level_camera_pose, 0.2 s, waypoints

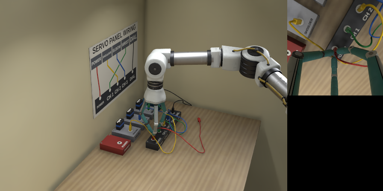R 49 758 1159, 0 100 0, 92 0 -40, 10, tips 0 -10 198, 12 4 197, -12 4 197. Base. Camera 1587, 0 46 89, 100 -1 0
R512689540500600500592500460010t500500500i500500500m500500500 B500500500

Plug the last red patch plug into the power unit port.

R512690540500600500592500460020t500492501i502504502m498503502
